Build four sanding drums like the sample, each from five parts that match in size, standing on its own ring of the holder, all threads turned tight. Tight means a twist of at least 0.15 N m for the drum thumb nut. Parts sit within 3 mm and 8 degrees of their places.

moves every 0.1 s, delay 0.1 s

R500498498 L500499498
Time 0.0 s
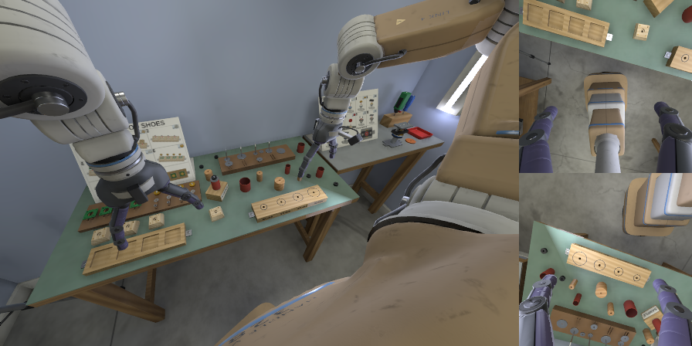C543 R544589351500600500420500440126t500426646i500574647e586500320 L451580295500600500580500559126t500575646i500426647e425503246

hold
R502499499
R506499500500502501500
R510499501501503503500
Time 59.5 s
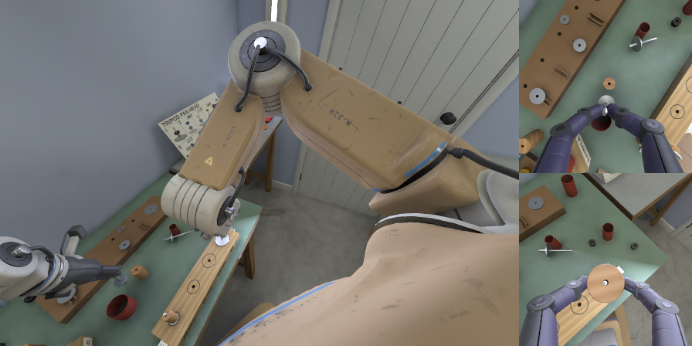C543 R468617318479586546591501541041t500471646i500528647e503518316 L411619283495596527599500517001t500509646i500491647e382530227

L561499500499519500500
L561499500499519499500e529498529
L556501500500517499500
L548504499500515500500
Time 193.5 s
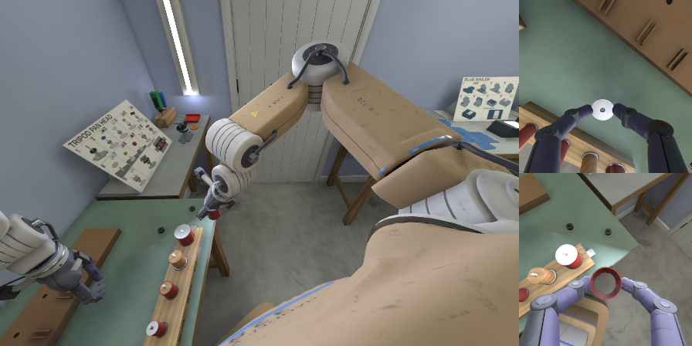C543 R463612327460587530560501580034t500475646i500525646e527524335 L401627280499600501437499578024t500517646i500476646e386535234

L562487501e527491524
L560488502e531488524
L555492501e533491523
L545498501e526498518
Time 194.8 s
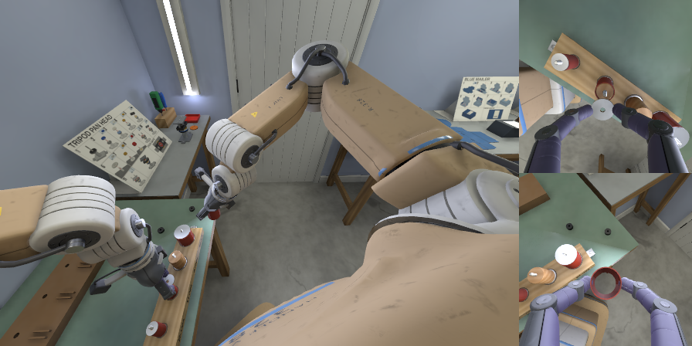C543 R463612327460587530560501580034t500475646i500525646e527524335 L441625282500600500437500578024t500517646i500476646e406531249

hold
hold
hold
L494501495
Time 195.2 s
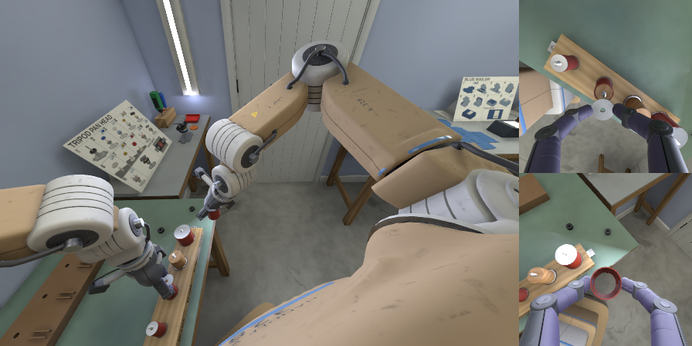C543 R463612327460587530560501580034t500475646i500525646e527524335 L440625282500600500437500578024t500517646i500476646e406531249

L489502492499501500500
L490501492
L494501494
L498502498
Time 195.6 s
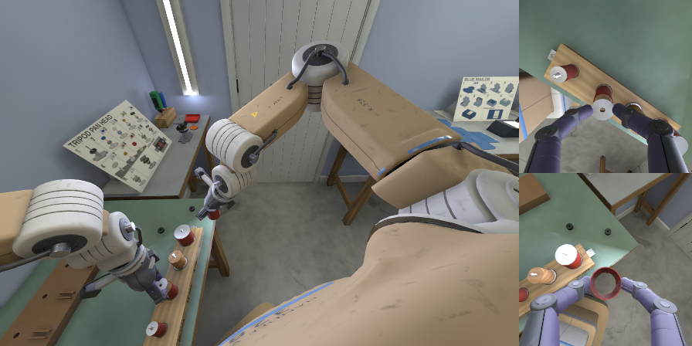C543 R463612327460587530560501580034t500475646i500525646e527524335 L437626279500600499438501578024t500517646i500476646e403531248

L501503500
L503504500
L503504500
L501504499
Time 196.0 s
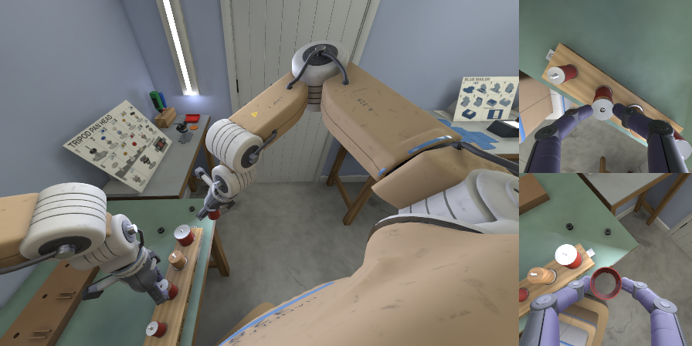C543 R463612327460587530560501580034t500475646i500525646e527524335 L437628280500600499438501578024t500517646i500476646e403532248

L500505498
L499507498
L500507499
L500504499
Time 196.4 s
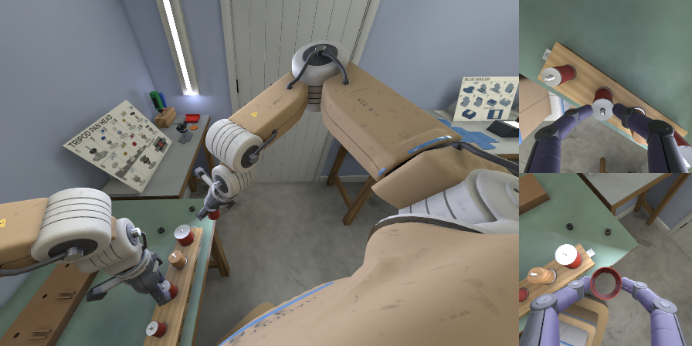C543 R463612327460587530560501580034t500475646i500525646e527524335 L437631280500600499437501578024t500517646i500476646e403534248

hold
hold
R494500492500498500500 L500500499500499500500t500497499i500506498
R487500484500496500500 Lt500500499i500501500
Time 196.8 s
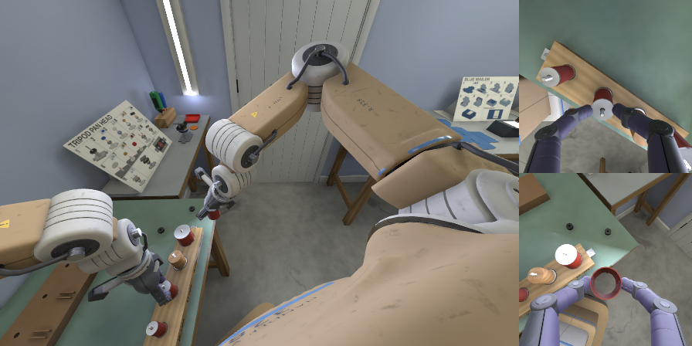C543 R463612326460587530560501580034t500475646i500525646e527524335 L437631280500600499437501578024t500517645i500476646e403535249

R480501476500494500500 Lt500502500i500498500
R475502469501492500500 L500498498t500504500i500496500
R470502464501490500500 L500490498t500510500i500494500
R468502461500489500500 L497482496500498500500t500510501i500494501
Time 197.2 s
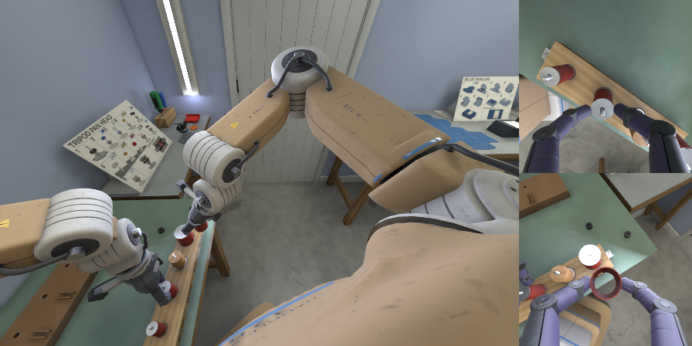C543 R453614315457587526551500586034t500475646i500525646e517526331 L437631280500600499437501577030t500520645i500473646e403535248

R470502463500490500500 L483483489501489500500i500499501
R475501469500491501500 L467490481501479499500i500502500
R481500477500493501500 L456496475501473499500
R488500485500496500500 L451500472501470499500e462501461
